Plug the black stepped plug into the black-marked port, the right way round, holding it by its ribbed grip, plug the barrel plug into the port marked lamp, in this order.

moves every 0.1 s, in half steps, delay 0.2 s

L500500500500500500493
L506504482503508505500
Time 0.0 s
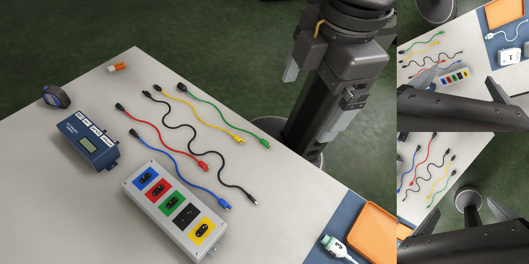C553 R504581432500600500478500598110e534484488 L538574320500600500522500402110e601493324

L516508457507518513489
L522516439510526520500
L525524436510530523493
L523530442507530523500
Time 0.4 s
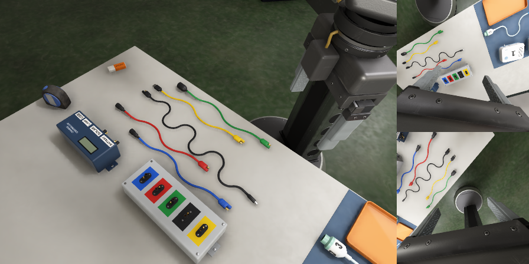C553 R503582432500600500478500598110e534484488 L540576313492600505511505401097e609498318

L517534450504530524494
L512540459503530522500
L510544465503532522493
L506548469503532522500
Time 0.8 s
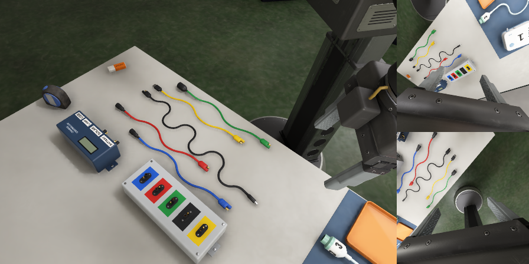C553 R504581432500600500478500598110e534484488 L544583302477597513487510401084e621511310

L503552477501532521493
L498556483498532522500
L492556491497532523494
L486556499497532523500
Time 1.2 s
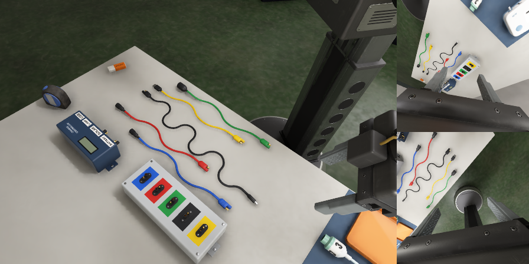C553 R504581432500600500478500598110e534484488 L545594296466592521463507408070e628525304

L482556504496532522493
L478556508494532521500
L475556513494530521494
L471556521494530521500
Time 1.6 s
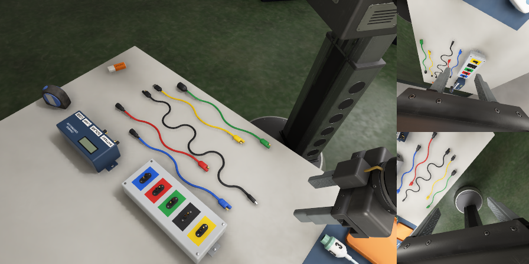C553 R504581432500600500478500598110e534484488 L541606297457586528441497419057e630538300

L467552525493532522493
L464550530493532522500
L460548532491532521494
L457544535491532521500
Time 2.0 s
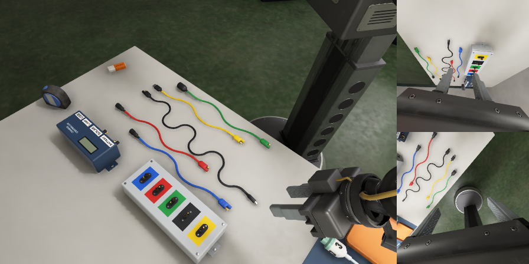C553 R504581432500600500478500598110e534484488 L535617302452581534426483435044e628549298

L458542538491530521494
L455540544490530520500
L453534547488532521500
L451532553488532521500
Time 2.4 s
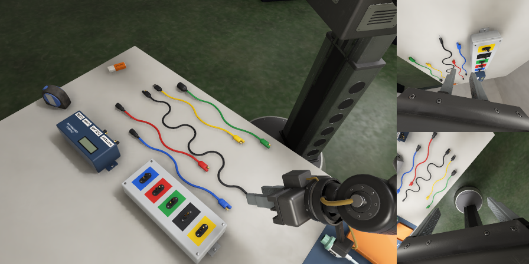C553 R504581432500600500478500598110e534484488 L526626309449576540417468455032e622572297

L452530551487530520500
L451528553487530520500
L452524554487530520500
L453522557487530520500
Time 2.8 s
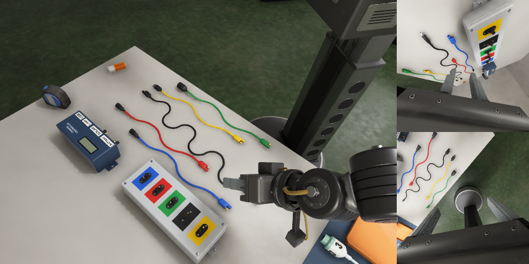C553 R504581432500600500478500598110e534484488 L516633320447572546415452478032e613584299

L453518557486530522500
L454514558486530522500
L453512560486530522500
L456510557487528520500
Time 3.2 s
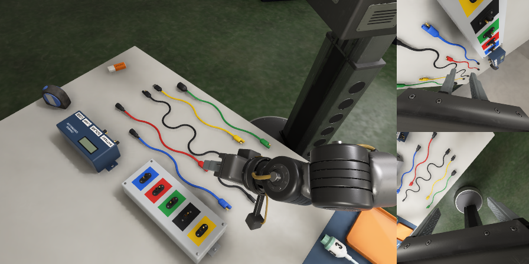C553 R504581432500600500478500598110e534484488 L506637332448569551421438502032e603592303

L460508555485526519500
L471504541489520514500
L487502520
hold
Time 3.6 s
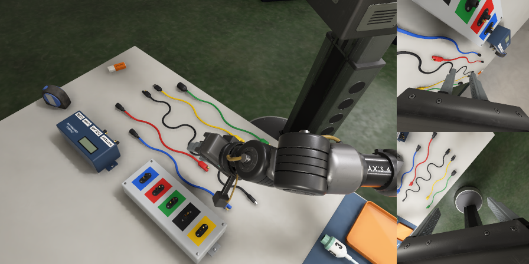C553 R503581432500600500478500598110e534484488 L497639343449567554432430523032e594597306

hold
hold
hold
L499498502
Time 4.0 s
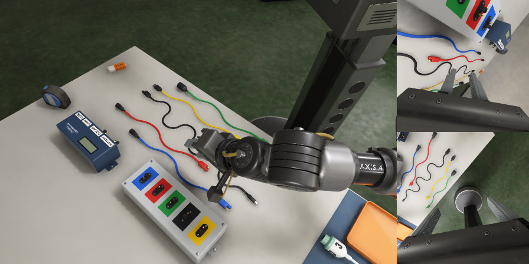C553 R504581432500600500478500598110e534484488 L497639343449567554433430523032e593597306

L495500506499502502500
L489504517498508506500
L477508533494514511500e475506509
L465510551490520515500e463504512
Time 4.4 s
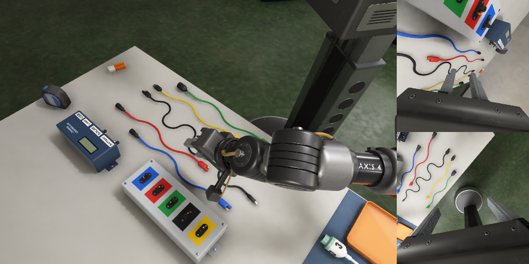C553 R504581432500600500478500598110e534484488 L496639345449566555435429525032e592598307

L455514567487526520500e452504516
L449514582483534525500e440504522
L444514594479538530500e431500527
L442512607476544534500e423492531
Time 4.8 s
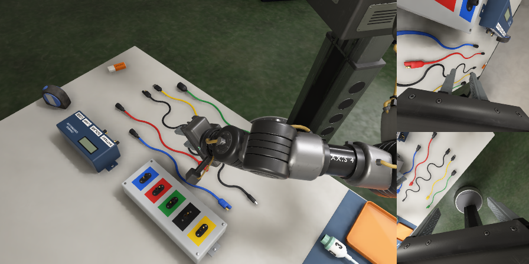C553 R504581432500600500478500598110e534484488 L487642358451564558451424543032e582599310

L441512614472548539500e416488536
L444508614468550541500e416480539
L448508612465552544500e413472543
L451506604463552544500e417462544
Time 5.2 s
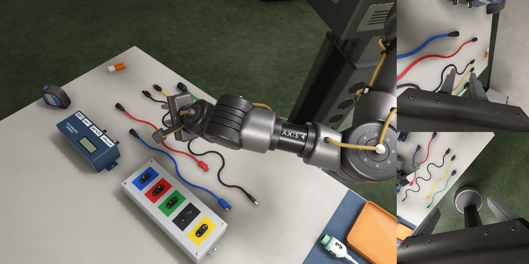C553 R504581432500600500478500598110e534484488 L475645381454564562491427568032e565597317

L459506595460552545500e421456545
L463502583460550545500e427452545
L467502568460546542500e435450543
L471502551462542539500e446450539
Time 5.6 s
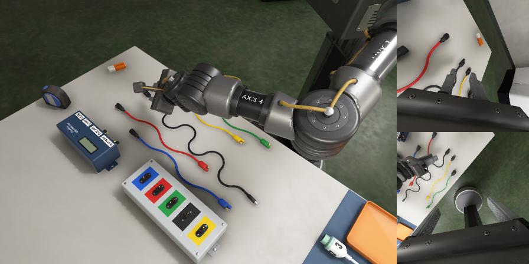C553 R504581432500600500478500598110e534484488 L466646401457567561540454579032e548588327

L475500539466538534500e453452537
L479498527471532528500e463458532
L481498518477524523500e472466526
L487498510482516516500e480476520
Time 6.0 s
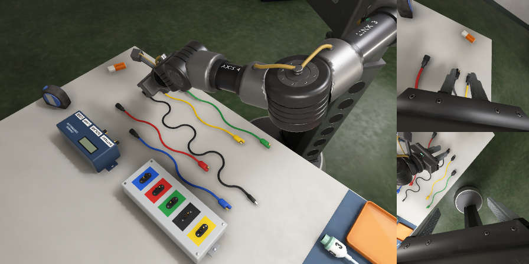C553 R504581432500600500478500598110e534484488 L460646410456571556569487571032e538578335

L493498505490510510500e490486510
Le493494505
hold
hold
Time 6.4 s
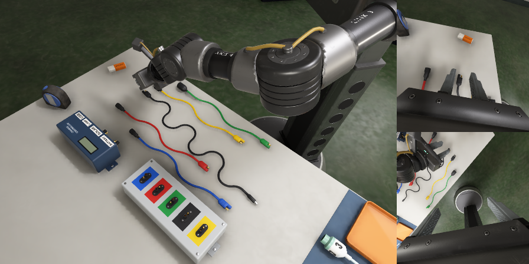C553 R504581432500600500478500598110e534484488 L458646411455572553575498566032e535574337

L502524501500500500500
L502546501499502502500
L502560501
L498556499499502502500
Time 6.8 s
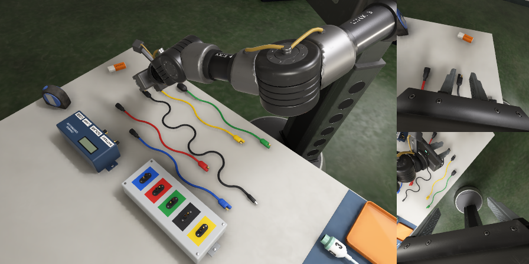C553 R504581432500600500478500598110e534484488 L458651411455572553576499565032e535577338

L500550500
L500534500
L503518500
hold
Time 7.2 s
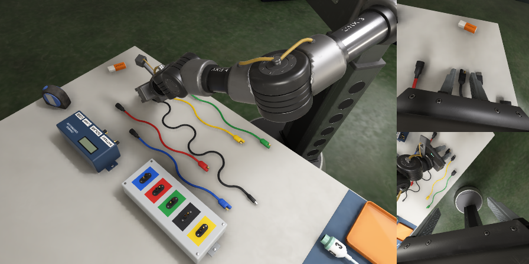C553 R503581432500600500478500598110e534484488 L458661411456572554577499564032e535583341

hold
L500504500500500500467
hold
hold
hold
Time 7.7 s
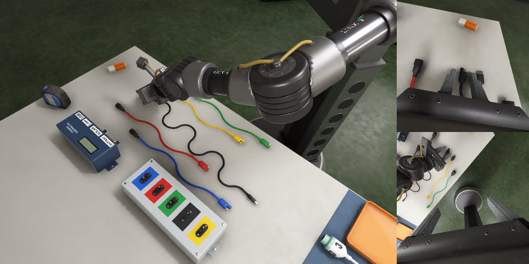C553 R504581432500600500478500598110e534484488 L458661411455571554577500564032e535584341

hold
hold
L499502502
L499492502
L499482502
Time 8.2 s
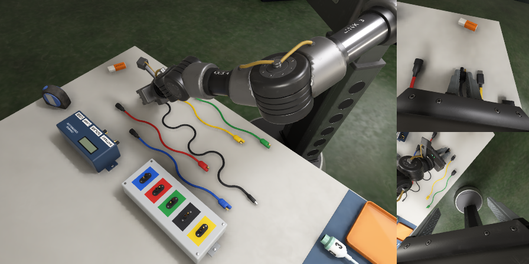C553 R504581432500600500478500598110e534484488 L458661411455571554577500564015e536584341

L497466500
L500460500
L502470501
hold
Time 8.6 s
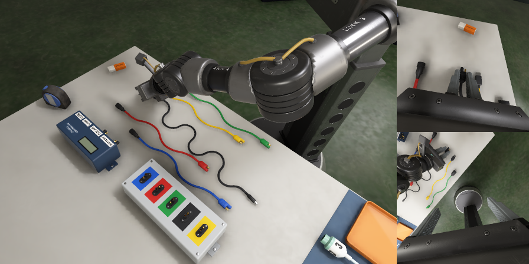C553 R503581432500600500478500598110e534484488 L458656411455572553576500564015e535580339

hold
L498500499
L501498496
L513494477501498498500
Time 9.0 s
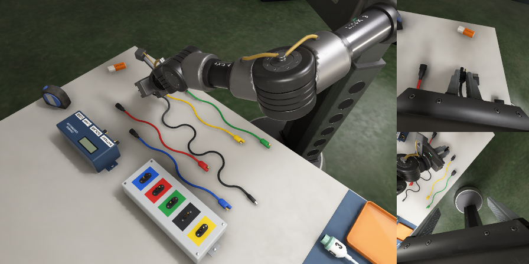C553 R503581432500600500478500598110e534484488 L458654411455572554577500564015e535580339

L525488459504494495500
L530486445511486489500
L530486445516478482500
L529490449518474481500
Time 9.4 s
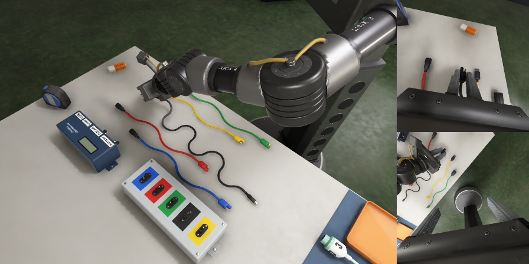C553 R504581432500600500478500598110e534484488 L462652404455571554573495568015e540578332

L527490455519472482500
L526490457519472482500
L523488457519474482500
L522490459520474480500
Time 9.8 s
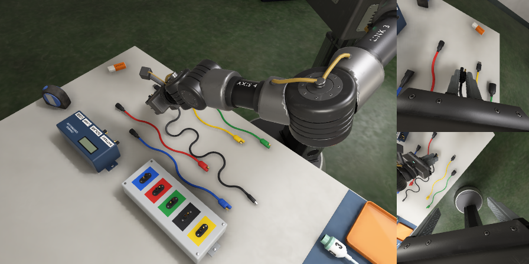C553 R503581432500600500478500598110e534484488 L468650394454570554556476579015e549579323

L521492460520472480500
L520492462518472481500
L521490463518474481500
L520492465520474480500e531494476
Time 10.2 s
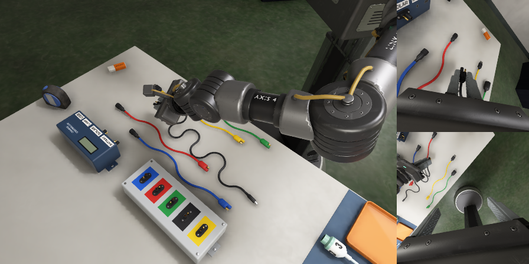C553 R504581432500600500478500598110e534484488 L472648385452569555535458584015e557580317

L517492465520474480500
L517492465519472482500
L517492465518472481500
L516492464518474481500
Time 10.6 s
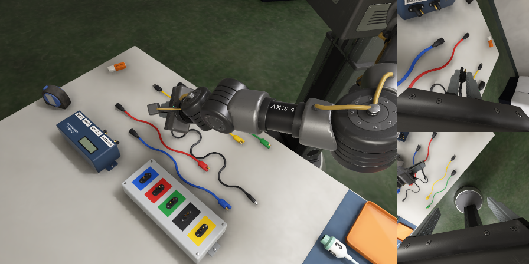C553 R504581432500600500478500598110e534484488 L476646378451568555512443581015e563579312

L514490465519474482500
L513492467519474482500
L513492467519472482500
L513492464519472479500
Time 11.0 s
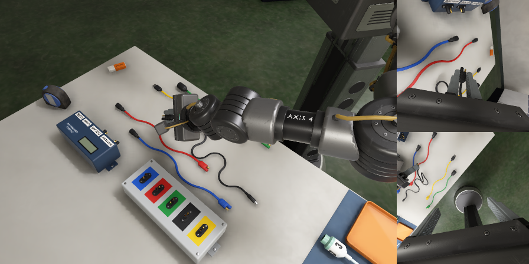C553 R504581432500600500478500598110e534484488 L480644370449567555488432572015e570579308

L514494465519474479500
L512492466519474482500
L510492467519472482500
L509492466519472482500
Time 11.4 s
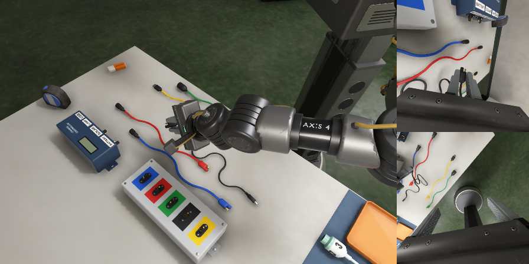C553 R504581432500600500478500598110e534484488 L482643363448567554465426557015e575579306

L510492465518474481500
L510492465518474481500
L509492466519474482500
L509494466519472482500
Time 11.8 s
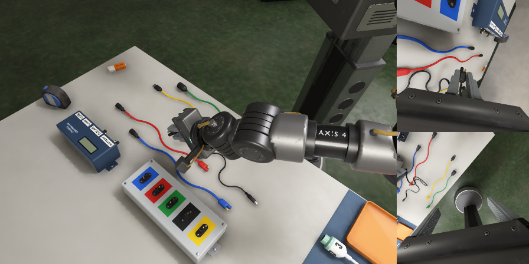C553 R504581432500600500478500598110e534484488 L484641356447567552445426538015e580578304

L510492465520472480500
L510492465518474481500
L508492463518474481500
L507492465519472482500
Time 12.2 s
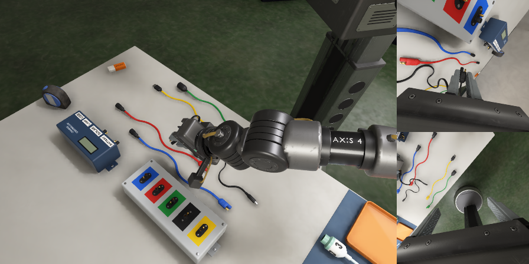C553 R504581432500600500478500598110e534484488 L486640348445567551430431515015e584577302

L509492466520472480500
L508492463519474482500
L510490462518474481500
L510492462518472481500
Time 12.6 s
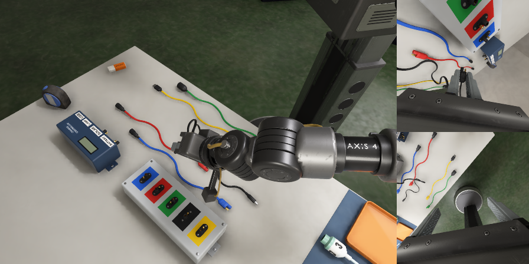C553 R504581432500600500478500598110e534484488 L488638341445567549420441491015e588576301

L510492462519472482500e515486494
L510492462520474480500
L509490459520472480500
L509490459518472481500
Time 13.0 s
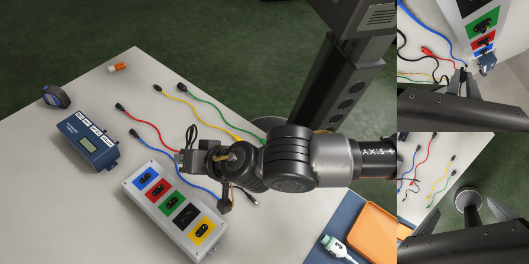C553 R504581432500600500478500598110e534484488 L490636333444568548417455467015e590574300

L510492457518474481500
L510490455519474482500
L509490453519472482500
L510492452518472481500
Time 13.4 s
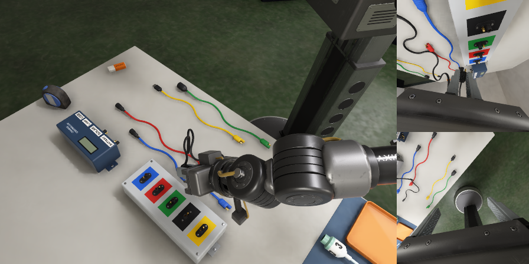C553 R504581432500600500478500598110e534484488 L492635323444569546421472446015e592573299

L509492449519472479500
L509496446519474482500
L508500445518476484500
L503514451513482487500
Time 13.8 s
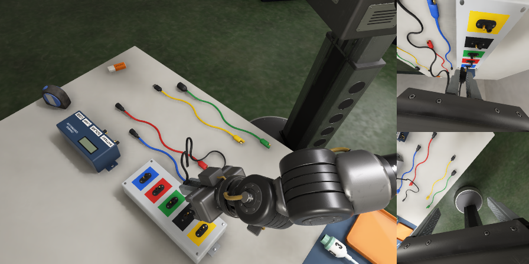C553 R504581432500600500478500598110e534484488 L494633313445570545431492428015e593572299

L496526464506490492500
L495528481
L497522495
L500516500
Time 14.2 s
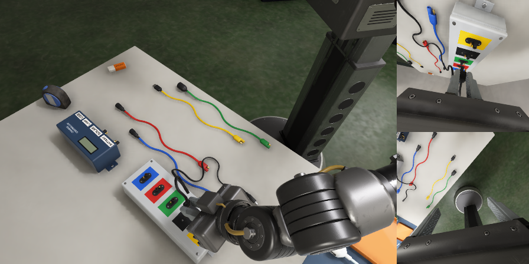C553 R504581432500600500478500598110e534484488 L494637305446571544437501422015e589573300

L502510501
hold
hold
hold
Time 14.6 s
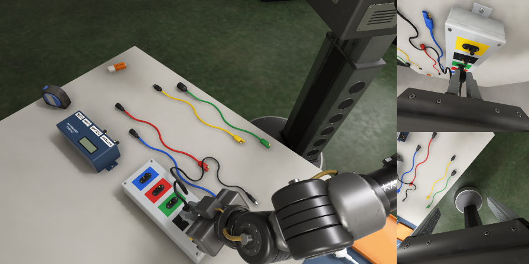C553 R504581432500600500478500598110e534484488 L494640305445571544437500422015e588574300

L502502501503496500500
L503506502506494499500
L503508502506496499500
L502508501503498500500
L499512502
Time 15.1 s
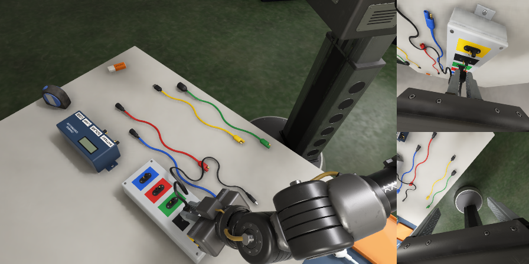C553 R504581432500600500478500598110e534484488 L495641305445570545439503421015e589575300

L499514502
L500514500
L502516501
L502522501
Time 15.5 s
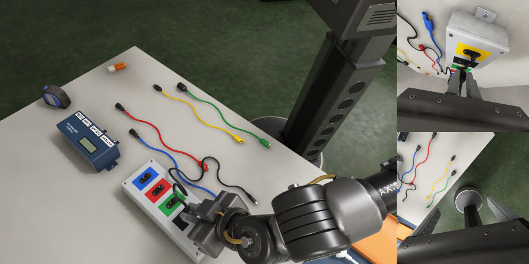C553 R504581432500600500478500598110e534484488 L494643305444570545440503420016e589576301

L502526501
L502528501
L502526501
hold
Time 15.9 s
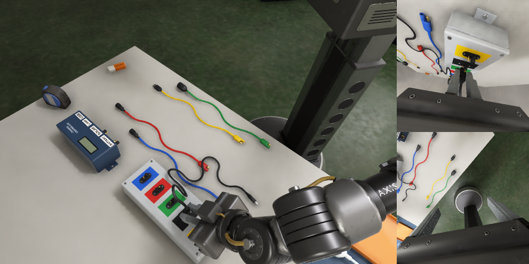C553 R504581432500600500478500598110e534484488 L494644305443569545440502420016e589577301

hold
L502516501
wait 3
L501516498
L500518500
hold
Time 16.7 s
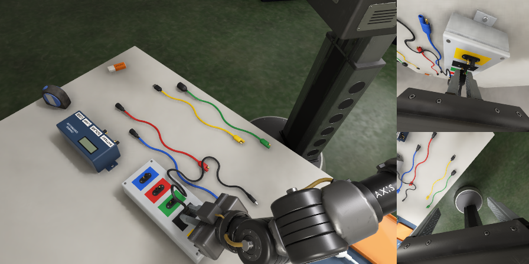C553 R504581432500600500478500598110e534484488 L494645305443569545440502420015e588578301

L500520500
hold
hold
hold
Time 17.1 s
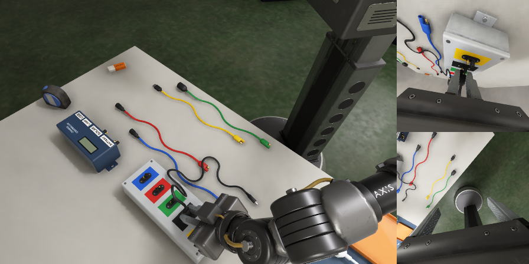C553 R504581433500600500478500598110e534484488 L494646305443569545440502420016e588578301

hold
L500508500498500499500
L500502500500500500510
L500500500
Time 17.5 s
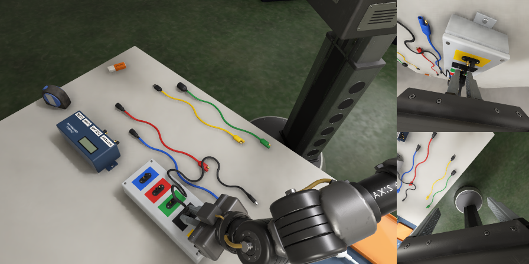C553 R504581432500600500478500598110e534484488 L494646305443569545440502420015e588578301

hold
hold
L500498503500498500500
L499498502500486500500
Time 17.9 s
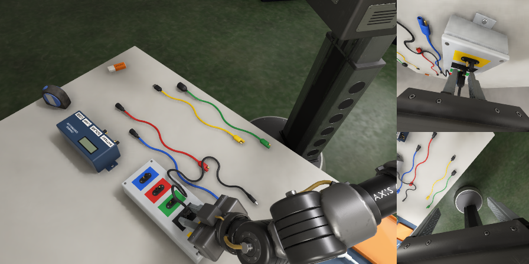C553 R504581432500600500478500598110e534484488 L494646305443569545440503420025e589578301

L498498499498474499500
L500496500498466499500
L499494502500462500500
L499494502499460502500
